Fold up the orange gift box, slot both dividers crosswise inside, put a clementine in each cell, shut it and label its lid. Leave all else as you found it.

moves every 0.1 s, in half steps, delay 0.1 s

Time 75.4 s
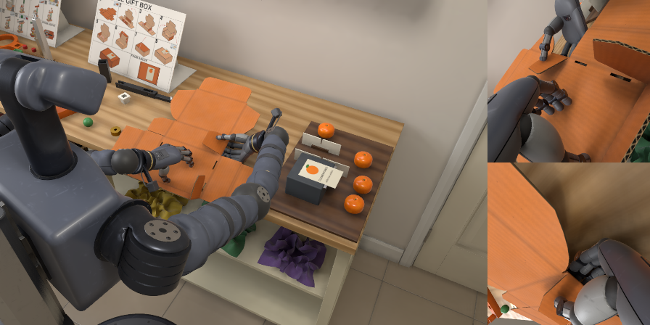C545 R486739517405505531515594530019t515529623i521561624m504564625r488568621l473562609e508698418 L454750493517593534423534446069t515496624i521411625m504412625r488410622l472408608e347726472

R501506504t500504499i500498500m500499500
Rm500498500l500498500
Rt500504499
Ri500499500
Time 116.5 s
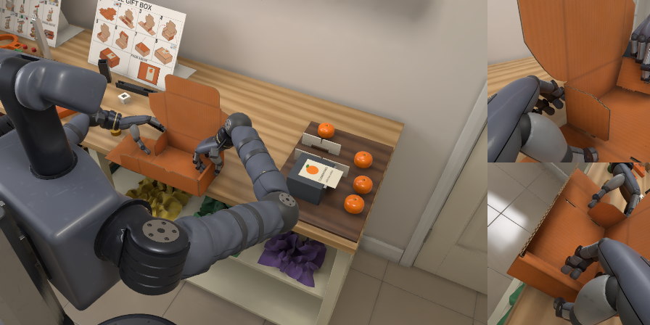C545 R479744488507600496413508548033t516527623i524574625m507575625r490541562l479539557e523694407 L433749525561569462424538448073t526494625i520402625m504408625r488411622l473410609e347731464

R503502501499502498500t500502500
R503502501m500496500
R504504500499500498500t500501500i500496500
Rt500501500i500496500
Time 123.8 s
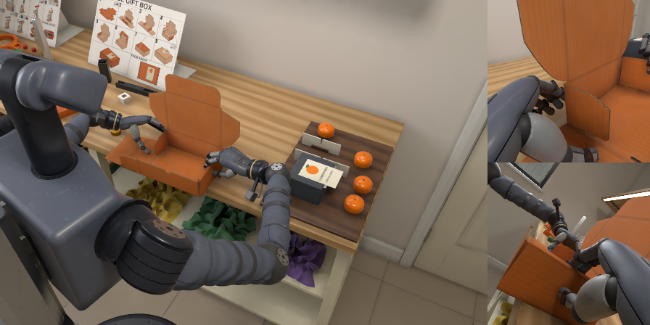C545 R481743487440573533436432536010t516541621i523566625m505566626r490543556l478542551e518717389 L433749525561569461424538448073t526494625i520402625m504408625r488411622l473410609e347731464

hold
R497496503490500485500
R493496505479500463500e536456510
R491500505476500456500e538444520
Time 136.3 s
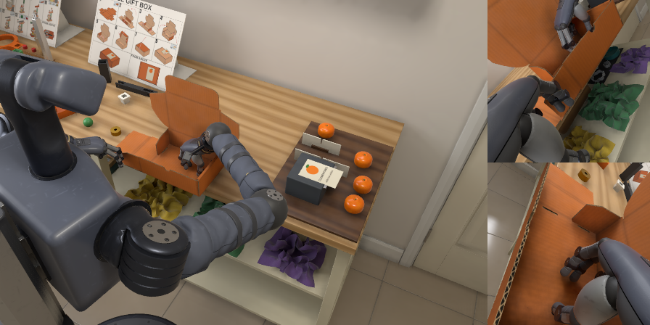C545 R465751497500600500427500569036t515520624i524571625m506571625r490540565l479539559e517696411 L399748493529595506412529463062t515491624i524414626m506414625r490460567l478461559e324723417

Rt501509499i500497500m500499500r500500497l501501497
Rt500506500i500500501m500501501r500500497
Rt500505500r500500497l500500498 L503502507
Rt500504500i500502500m500502500r500501498l500501498 L504502509
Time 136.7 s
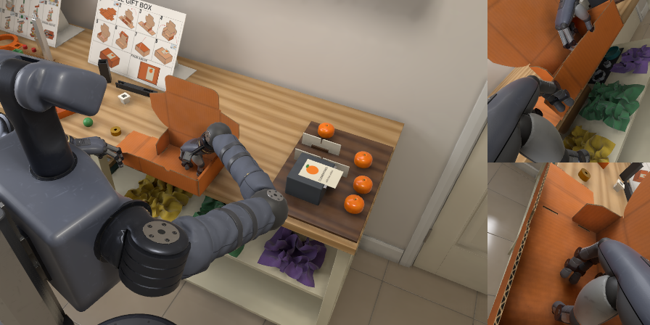C545 R465751497500600500427500569032t515522624i523568625m506568624r490540561l479540555e517696411 L399747493529595506412529463062t515491624i524414626m506414625r490460566l478461559e324723417

Rt500503500m500502500l500501500
Rr500501501l500500501
Rt500502500r500500502l500499502
Rr500500503l500499502
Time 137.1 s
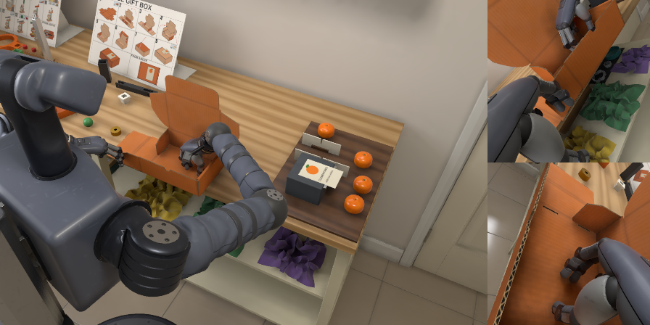C545 R465751497500600500427500569033t515521624i523569624m506570625r491541560l479540555e517696411 L400747494529595506412529463062t515491624i524414626m506414625r490460566l478461559e324723418

Rt500504500 L504500511
Rt500506500i500501501m500499500r499500500 L518500530497502499500
Rt500508500i500500501r499500498l500501498 L528500545497504499500
Rr500500497l501501498 L530500550499504496500
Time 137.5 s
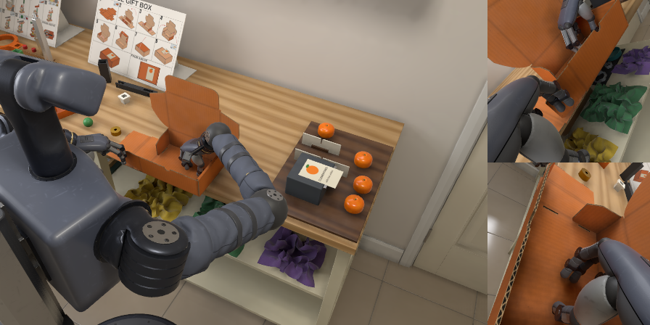C545 R465751497500600500427500569033t515521624i523568625m506569624r490541562l478539556e517696411 L402747497530595505412530463062t515492624i524414626m506415625r490460566l478461559e325724422

R502530499t500506499i500501500l501501498 L532500550499506496500
Rt500504499i500502500m500501500r500501499 L539498545499510498500m500499500
Rt500503500 L545498538501518502500
Ri500502501m500502501r500500501l500499501 L550496530500526504500
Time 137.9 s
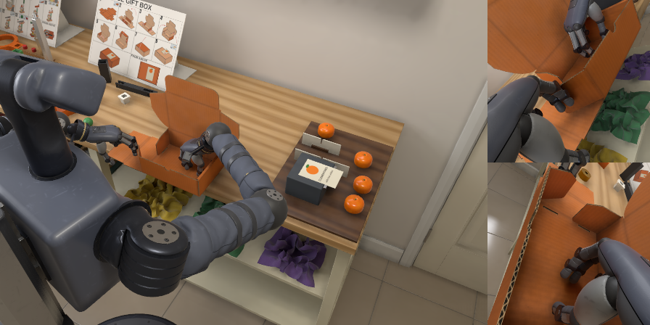C545 R465751497500600500427500569033t515521624i523568624m506569624r490541560l479541554e517696411 L410746506532595503410531470061t515492624i524414626m506415625r490460566l478461559e328727436

Rt500505500m500501500r500499502l500499502 L551494521502534506500
L554492511505544509500
Rt500504500 L555490498508552514500
L553488486508552521500e536476593
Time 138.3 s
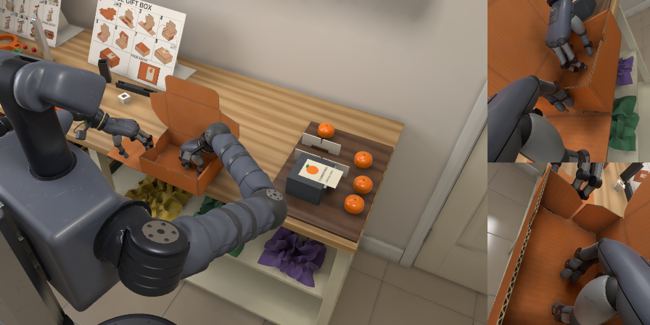C545 R465751497500600500427500569033t515521624i523568625m506570624r490541562l479540556e517696411 L421745509525597497403525499061t515492624i523416626m506414625r490460566l478461559e332724456

L546486474510548526500i500498500e543478582
L538488464512544530500
L527492466510536526500
L514496482505518513500i501499499
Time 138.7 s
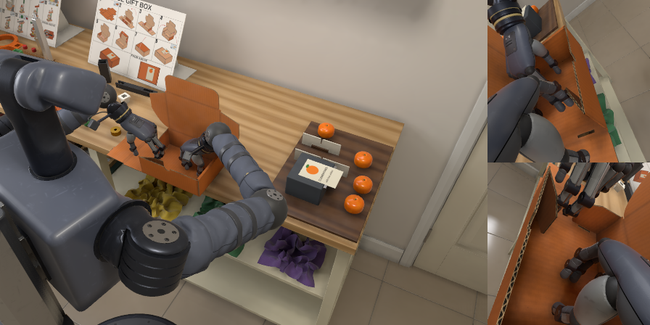C545 R465751497500600500427500569033t515521624i523568625m506570624r490541562l479540556e517696411 L429742502504600500406504535062t515492624i523415626m506414625r490460566l478461559e340719475

Rr500500501
hold
Rl500500501
hold
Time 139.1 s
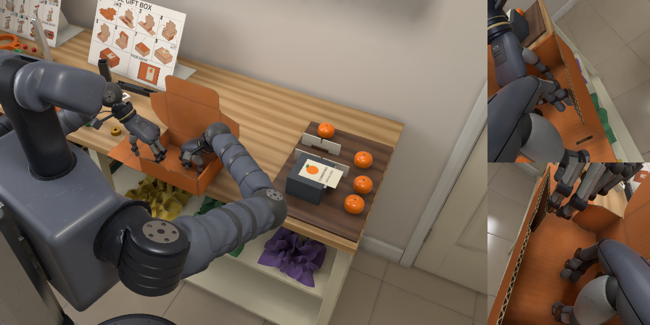C545 R465751497500600500427500569033t515521624i523568625m506570624r490541563l478540557e517696411 L430741500501600501408500539062t515492624i524414625m506414625r490460566l478461559e343718479

hold
L501504504i500500501
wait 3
L502462510497498499500i500501500
L498426516495494493500t500505500i500496500m500496500
L475440508486482482500t500507500i500493500m500494500
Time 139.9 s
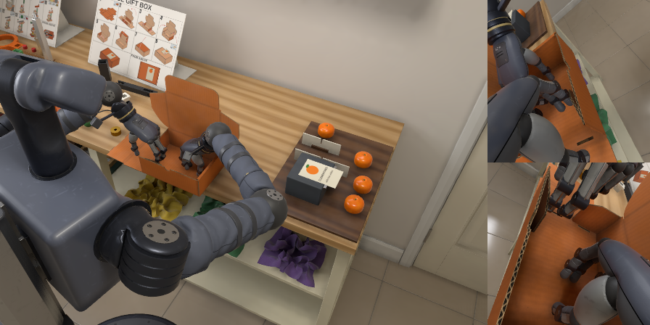C545 R465751497500600500427500569033t515521624i523568625m506570624r490541563l478540557e517696411 L430738501502600500408501538062t515492624i524414626m506414625r490460566l478461559e343717480

L453476495475470469500i500495500e439518427
L440494489471464464500e441536392
L437502488469464465500e457542377
L439506487469464465500
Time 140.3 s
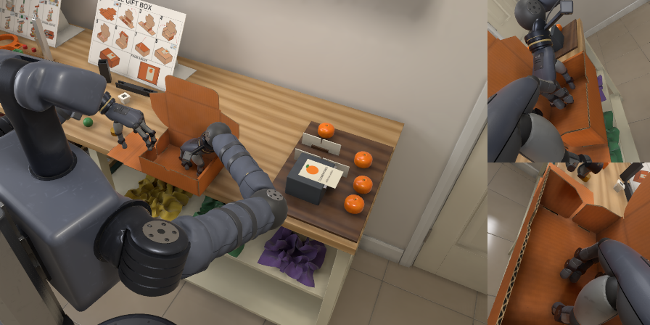C545 R465751497500600500427500569033t515521624i523568625m506570624r490541563l478540557e517696411 L422729499523597488405525517074t515498624i524408626m506409625r490460566l478461559e333720467

L442508488469464465500
L443514490469464465500
L445524491465464466500
L451534495462468470500
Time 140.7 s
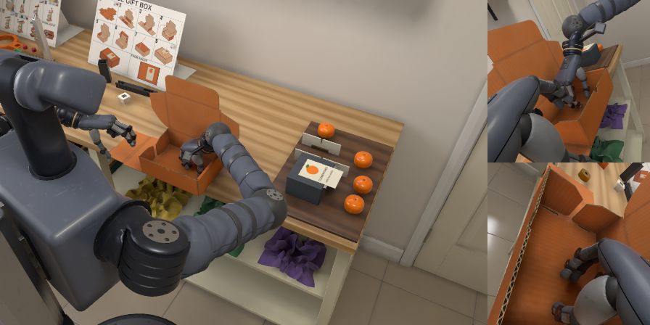C545 R465751497500600500427500569033t515521624i523568625m506570624r490541563l478540557e517696411 L409729495553582478415551483075t515498624i524408626m506408625r490460566l478461559e330728439

L455544500461472470500
L462558506458474469500
L467568509454474471500
L469572510453476473500
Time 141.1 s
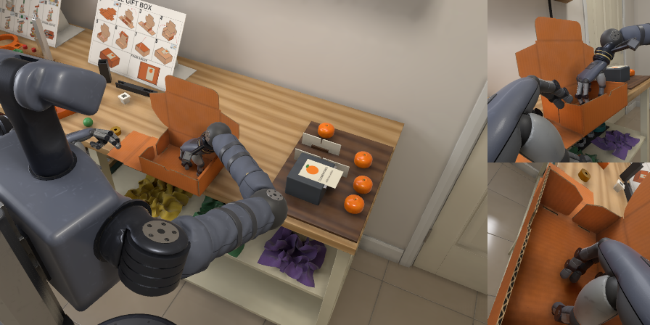C545 R465751497500600500427500569033t515521624i523568625m506570624r490541563l478540557e517696411 L400737494577558472437559449075t515498624i524408626m506408625r490460566l478461559e336732421

L471574509455478472500e517506476
L471578509455478472500e508502486
L474584510458478475500e516508496
L489590517473486485500
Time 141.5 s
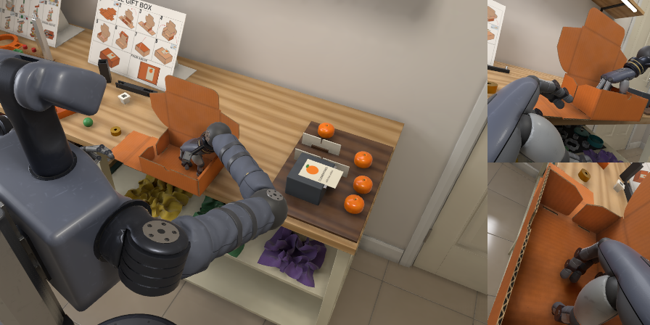C545 R465751497500600500427500569033t515521624i523568625m506570624r490541563l478540557e517696411 L393752495592529472461547421075t515498624i524408626m506408625r490460566l478461559e340734416

L506586526490494495500
L520554541
L526518550
L517502534
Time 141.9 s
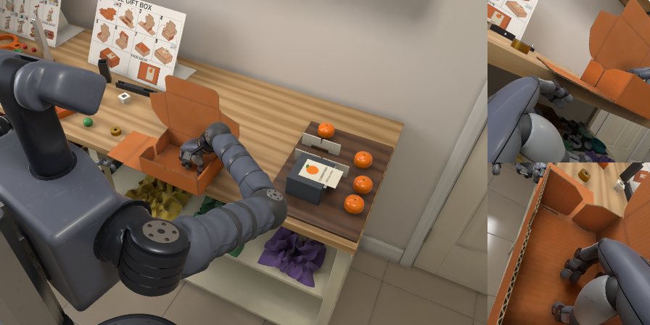C545 R465751497500600500427500569033t515521624i523568625m506570624r490541563l478540557e517696411 L394768501595518476470539413075t515498624i524408626m506408625r490460566l478461559e347738423

L507502512498500501500
Lm499496500
Lm499495500
Rt500503500 L504498509501502502500
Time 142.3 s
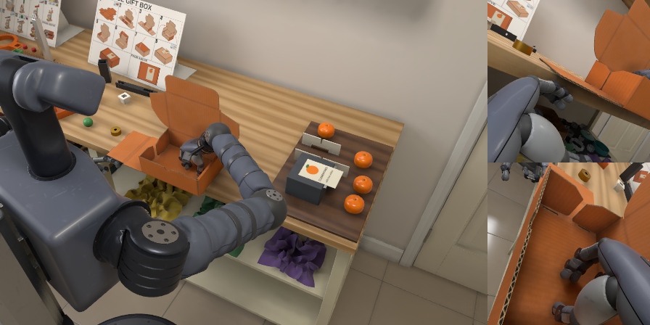C545 R465751497500600500427500569033t515521624i523568625m506570624r490541563l478540557e517696411 L395768504596518476471539413073t515498624i524408626m507412626r490460566l478461559e348738426

L505472513507506497500m498494499
L506442515514508492500
L508426516520508490500m499491499
Rt500504500 L515424518524510489500m500489498
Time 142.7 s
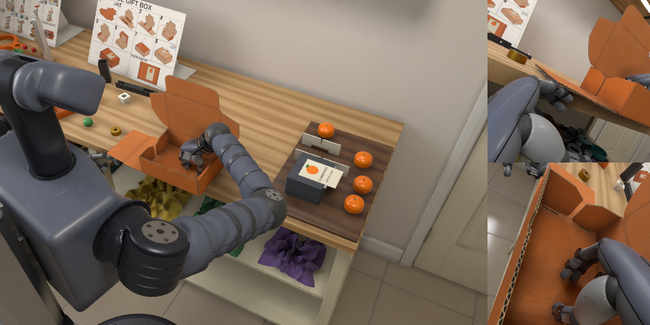C545 R465751497500600500427500569033t515521624i523567625m506570624r490541563l478540557e517696411 L395762504596516476471545415072t515498624i524408626m506414626r490460566l478461559e347738425

L528432511524510489500
L534440500525508486500m501501500e511506506
L542446492525508486500m501504501
L549452489521508488500i501498499
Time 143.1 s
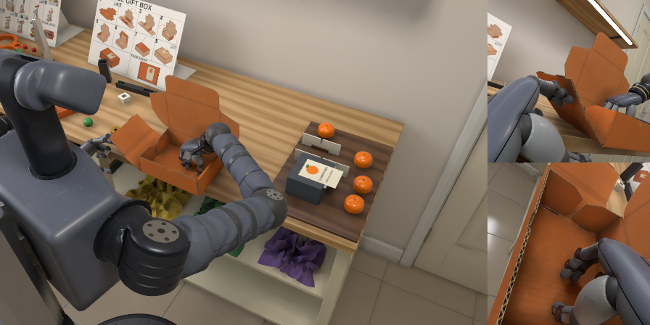C545 R465751497500600500427500569033t515521624i523568625m506570624r490541563l478540557e517696411 L400747506595512473471562427076t515498624i523410626m506404624r490460566l478461559e349739428

Rl501500499 L558460488517506489500
L561468487515504490500i501497499
L565476485512504491500e516504498
L566482487505504492500e506502498
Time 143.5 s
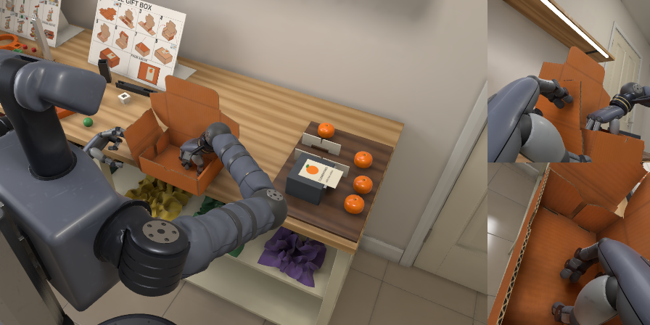C545 R465751497500600500427500569033t515521624i523568625m506570624r490541563l479540556e517696411 L412737502595508470474574438075t515499624i524409625m506408625r490460566l478461559e356742427

L567490489e499500498
L565496492496500500500e497500497
L554506496482498509500i500501501e477492496
L543514500469498519500e459486494
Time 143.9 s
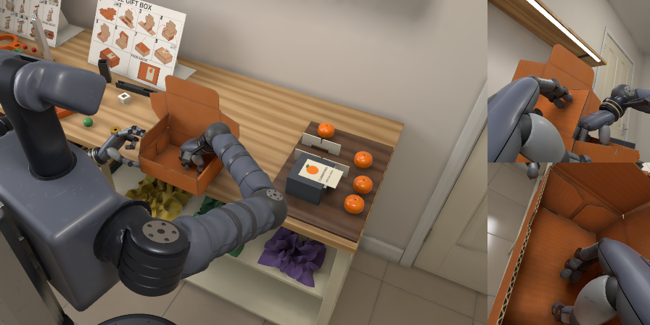C545 R465751497500600500427500569033t515521624i523568625m506570624r490541563l479540556e517696411 L426733499595505469476576440076t515499624i524407625m506408625r490460566l478461559e356742427

L531516507460496529500e454484492
L520516512457494534500e447480497
L510510509470496522500m498502500
Lm498503500
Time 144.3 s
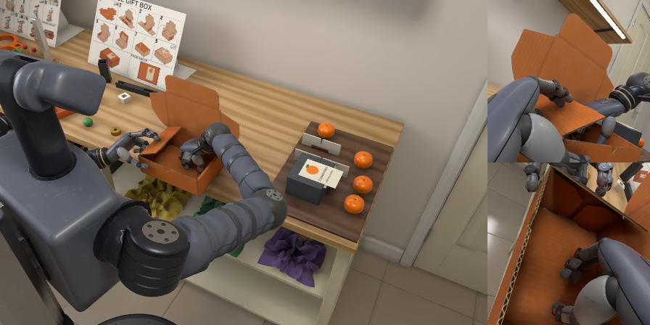C545 R465751497500600500427500569033t515521624i523568625m506570624r490541563l479540556e517696411 L433736499594514469466552422076t515499624i524408626m508406625r490460566l478461559e346738426

L500506506
Lm498503500
Lm497503500
L500504506499500503500
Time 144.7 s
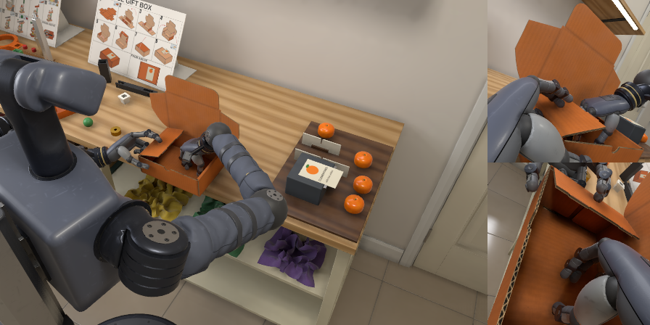C545 R465751497500600500427500569033t515521624i523568625m506570624r490541563l479540556e517696411 L433736499594516468465547419076t515499624i524408626m507407625r490460566l478461559e344737427

L502510506501498519500
L507516506505496541500m498503500
L505516507509494552500
L505514507512492553500
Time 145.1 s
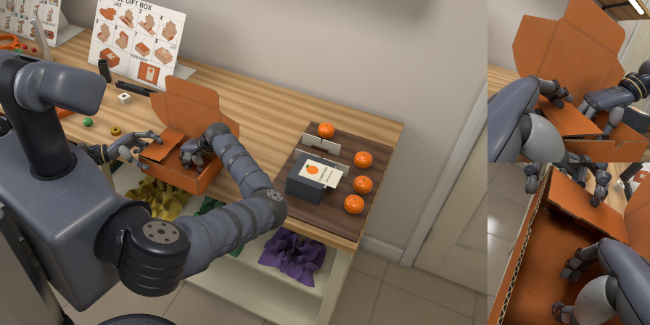C545 R465751497500600500427500569033t515521624i523568625m506570624r490541563l479540556e517696411 L434738499590530470459543419075t515499624i524408626m506409625r490460566l478461559e338734430

Rl500500501 L504512505512492547500
L503508503513494540500e456452553
L504510505513496538500m499500501e504502509
L503512507512492542500e534534489
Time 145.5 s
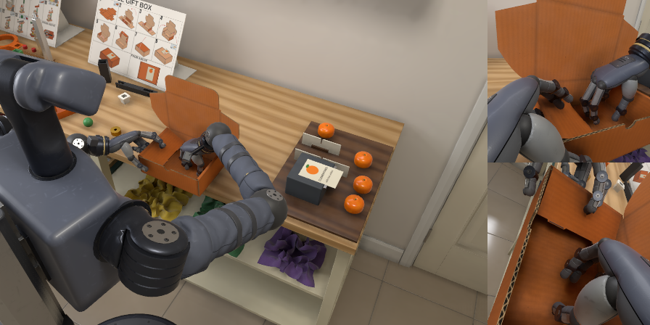C545 R465751497500600500427500569033t515521624i523568625m506570624r490541563l479540557e517696411 L434740499575563480449535421075t515499624i524408626m506409625r490460566l478461559e322720444

L502514510514490546500
L500512511508492531500
Lm498500500r500500501
hold
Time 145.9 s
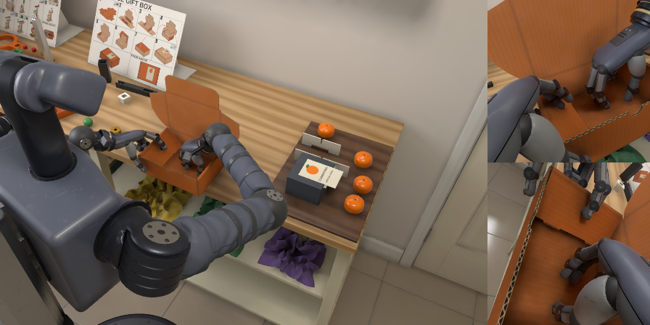C545 R465751497500600500427500569033t515521624i523568625m506570624r490541563l479540557e517697411 L434742500556582490445529422074t515499624i524408626m507410626r490460566l478461559e328726443

Lm498499500
L498506507498500505500t500498500i500502500m499501500
L500502504501506525500t500494500i499502500m500503499r500500499
Rt500503500 L499498503504514543500t500486500i499506500m500507499r500500497l501500498
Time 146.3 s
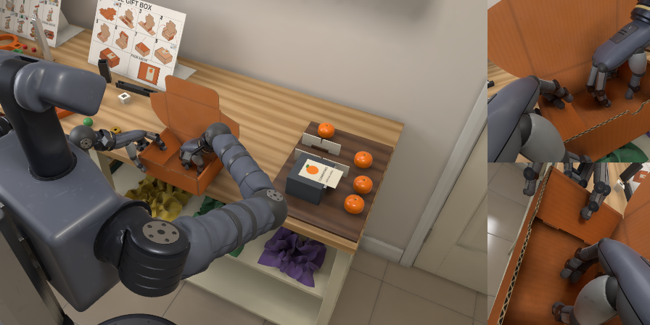C545 R465751497500600500427500569033t515521624i523568625m506570624r490541563l479540557e517697411 L434742500554583490444528422074t515498624i524408626m507409626r490460567l478461559e328726443

L495498504507524540500t501477499i499511500m499514499
L490500506507532529500t501480499i500510500m499514499r500500497l501499497
L488500507507536523500t499506500i501498500m499501501r500500502l500500502
L488500509508536521500t497511500i501495500r500500502l500500502
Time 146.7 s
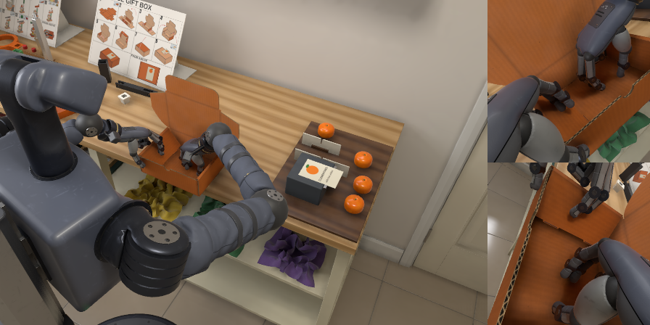C545 R465751497500600501427499569033t515522624i523569625m506570624r490541563l479540557e517697411 L432741499528595489426514435051t518484625i523419626m507416625r490460564l479461557e328720460

Rt500503500 L490500508508536521500t496514499m498497500
L492502507507536519500t499502500m498500500r500500501l500500501
Rt500504500r500500499l500500499 L499502515508532514500t500488499i499505500m499507499r500500499l500501500
L509504524506526510500t502475497i499510499m499514498r500500497l500500498
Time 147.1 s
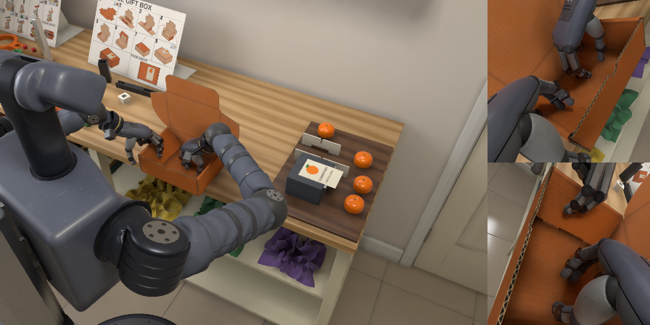C545 R465751497500600501427499569033t515522624i523569625m506570624r490541563l479540557e517697411 L429741500510599491409505458067t515495624i524414626m507411625r490460566l479461559e327710472

L513506529507524508500t501484499i499507500m499510499
L513506529507524506500t501498500i500501500m499503500r500500497l501499498
L514504525503524503500t501500500m499500500r500499498l500499498
L512506521503524501500
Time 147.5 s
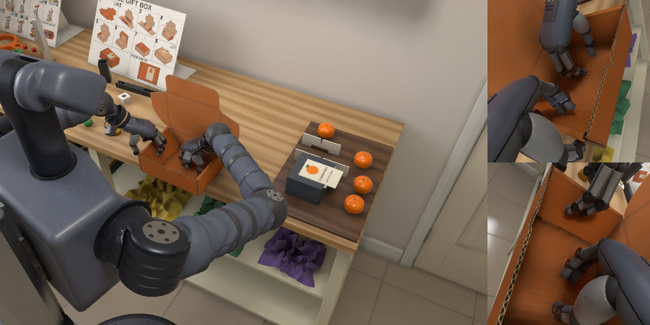C545 R465751497500600501427499569033t515522624i523569625m506570624r490541562l478540556e517697411 L430741504502600496403501477043t515479624i523422625m507420625r490460563l479461557e331708479

Rt500503500 L510506520503526501500t500504500i500497500m499499500
L510506520503526501500l501500500
L510506520500524500500r500500501l501501501
L509506518501524502500
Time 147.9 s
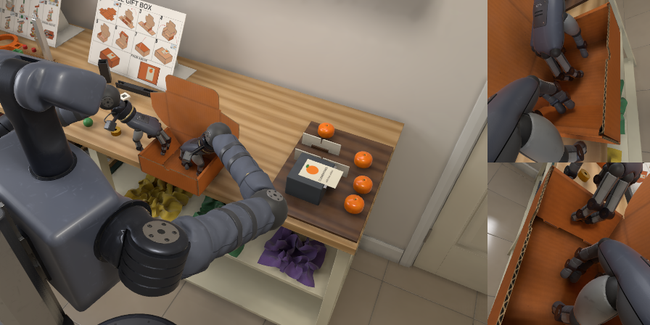C545 R465751497500600501427499569033t515522624i523569625m506570624r490541562l478540556e517697411 L432741508500600498400500497049t515482624i523419625m506418625r490459561l478460556e336707483

L508506516501524502500
L506506515501524504500m500501500
L503506514501524504500
L503506514501524504500
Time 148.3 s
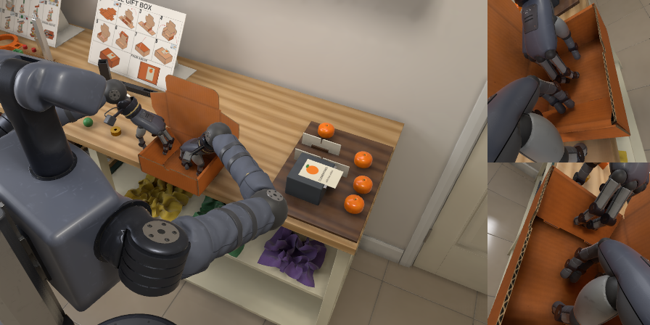C545 R465751497500600501427499569033t515522624i523568625m506570624r490541562l478540556e517697411 L434742511498600500401498516050t515483624i523418625m506417625r490459562l479461556e340708487

L503506514501524504500
L503506514501524504500
L503506514502524506500
L502508512502522506500
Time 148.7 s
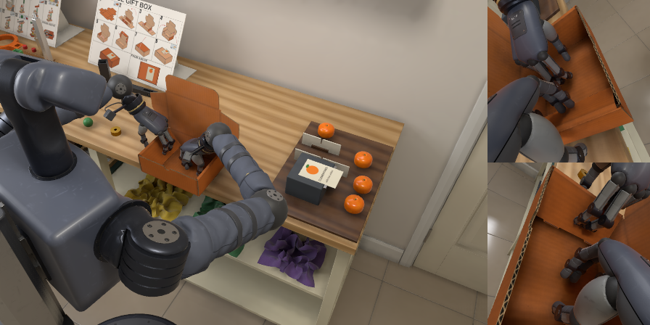C545 R465751497500600501427499569033t515522624i523569625m506570624r490541562l478540556e517697411 L434742513496600502406496534051t515484624i523418625m506417625r490459562l479461556e345708490

hold
L500506506499504503500t500495500i500505500m500506500
L500506506
L500506506501500502500i500505500
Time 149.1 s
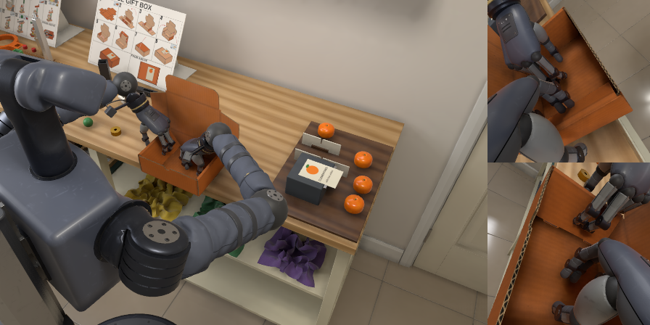C545 R465751497500600501427499569033t515522624i523569625m506570624r490541562l478540556e517697411 L434743514494600503410493544049t515483624i523418625m506418625r490459562l479461556e349708491

Lt500496500i500505500m500505500
L500504504m500505500
Lt500497500i500505500m500506500
L498506505501500502500t500497499i500505499m500506499
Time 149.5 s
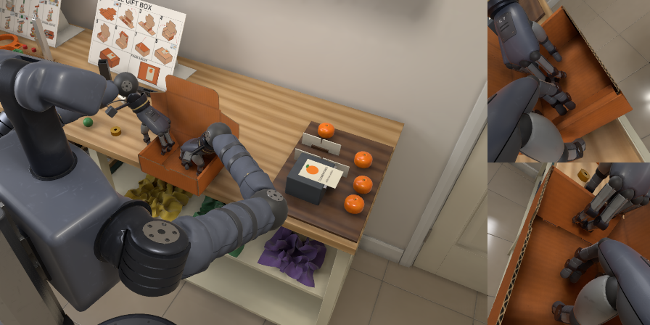C545 R465751497500600501427499569033t515522624i523569625m506570624r490541562l478540556e517697411 L434743514493600504411492544040t516477624i523422626m507422625r490459562l479461556e349708492

Lt500497499i500505499m500506499
L498504505501498502500t500497499i500505499m500506499
Lt500498500
L500504504501500502500
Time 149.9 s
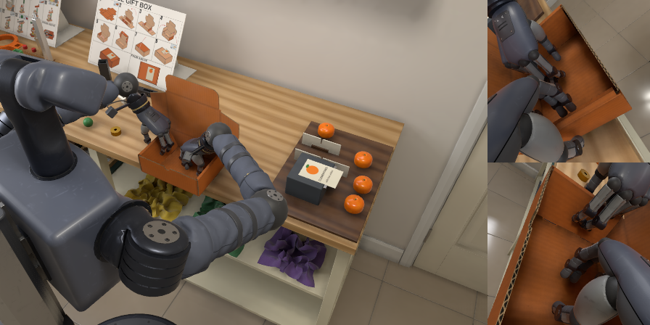C545 R465751497500600501427499569033t515522624i523569625m506570624r490541562l478540556e517697411 L434744514492600504410491544033t516474623i524426625m507425625r490459562l479461556e349708492

L500506504i500503500
L498506505501500502500t500499500i500504500m500504499
Lt500498500m500504499
Lm500504500
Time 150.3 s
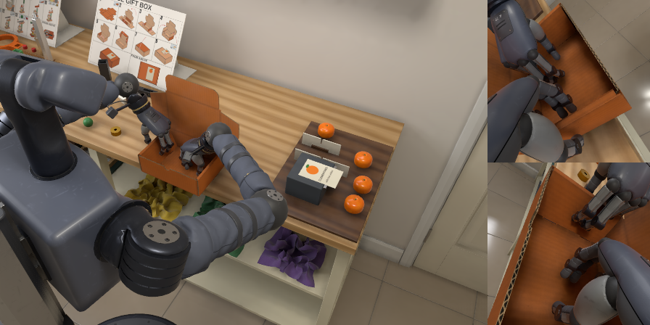C545 R465751497500600501427499569033t515522624i523569625m506570624r490541562l478540556e517697411 L434744514492600505411490544030t516472623i524428625m507427625r490459562l479461556e349708492

Li499503500m499504500
Lt500499500i499504500m499504500
Lt500498500m500505499
L498502507496500495500i500504499
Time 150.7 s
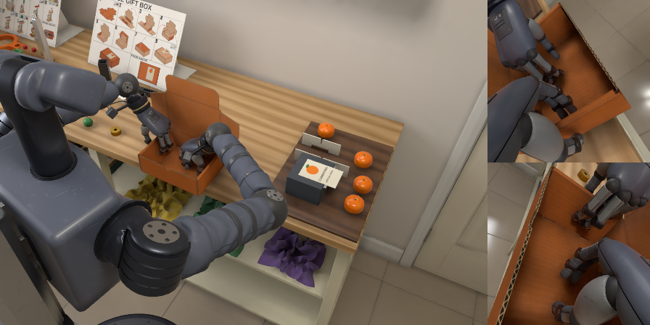C545 R465751497500600501427499569033t515522624i523569625m506570624r490541562l478540556e517697411 L434744514491600505411490544026t516471623i523429625m506429625r490459562l479461556e349708492

L495500508488500481500t499498500i500504499m500505499
L493500509484498470500i500504499
L491502510483498466500t500498500m500504499
L491502510482500464500t500497500i500504500m500505499
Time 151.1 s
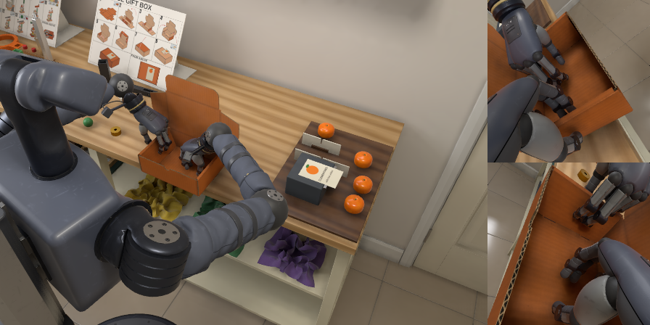C545 R465751497500600501427499569033t516522624i523569625m506570624r490541562l478540556e517697411 L434744514504600498410505544022t515468623i523432625m506431625r490459562l479461556e345709489

L493502509482500464500t500496499i500505499m500506498
Rt500504500 L492502507483498466500t500495499i499506499m500507498
L493502509483498466500t500495498i499506498m499507498
L493502509484500463500t501494498i499506499m499507498r500500499l500499499
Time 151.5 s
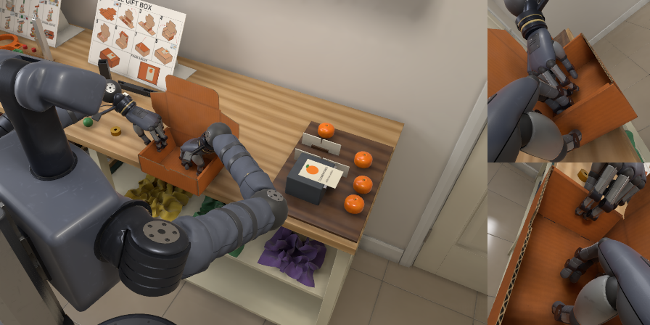C545 R465751497500600501427499569033t516522624i523569625m506570624r490541562l478540556e517697411 L433743514530594485415534541017t515465623i524433625m507433625r490459562l479461556e342713483

L493502509484500463500t501493498i500506499m499507498
L493502509482500464500t501492498i500506499m500507498
L493502509482500464500t501491497i499508498m500509497
L495502508485498472500t501489496i499509497m500510496r499499499
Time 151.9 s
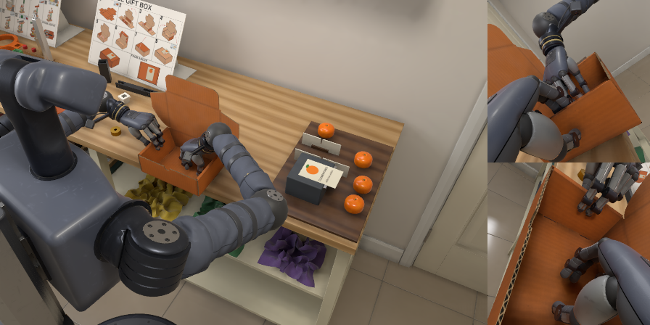C545 R465751497500600501427499569033t516522624i523569625m506570624r490541562l478540556e517697411 L433743515554580474428560536015t516465623i524434625m506434626r490459562l479460556e344720478

L496500506492498486500t501488496i499510497m500511496l500500499
Lt501487496i498511497
Lt501486496m499512495r500500499
Lt502485495i498512496m499513494
L500498506503500507500t502484494
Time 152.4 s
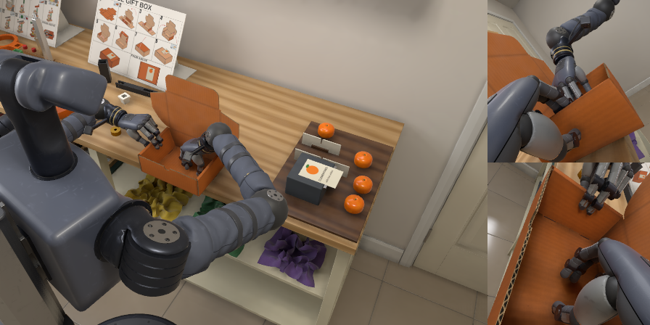C545 R465751497500600501427499569033t516522624i523569625m506570624r490541562l478540556e517697411 L433743515563571470436570531016t515464623i524434626m507433626r490459561l478460555e347723475

L504498505513500529500
L507498502522500545500t502482493i498513496m499514493r500499499l500500499
Rt500503500 L509500501524500551500
L509506501525498553500t503480492i499512496
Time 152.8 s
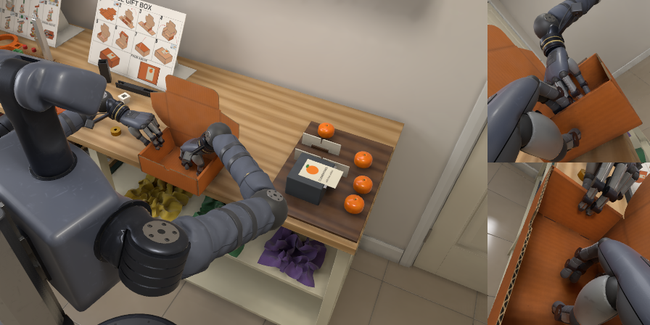C545 R465751497500600501427499569033t515522624i523569625m506570624r490541562l478540556e517697411 L433743515548585477424553538013t515464622i523436625m506435625r490459560l478460554e343718479

L509510501525498554500t503479491i499512496r500500499
L509512501525498554500t503477490m500512496
L509516501525500554500
L505516502517498538500t503474488l501499499
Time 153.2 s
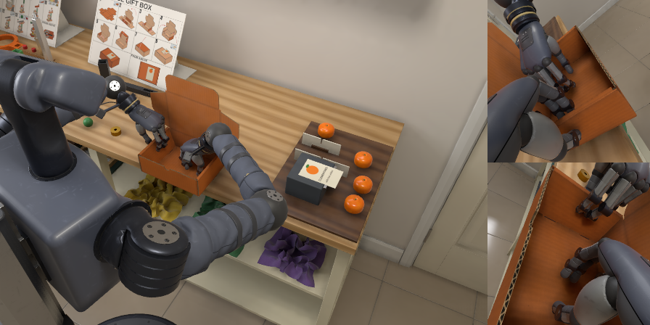C545 R465751497500600501427499569033t515522624i523569625m506570624r490541562l478540556e517697411 L434743514511599495411512544012t515465623i523438624m506437623r490458559l478460554e344709488

L497514508500498504500t503472487i498511497r500499499
L491514510487500477500t503470485m499512496
L489512511484498470500t504469485l500500499
Rt500503500 L489512511483498468500i498513496m499514495r500500499
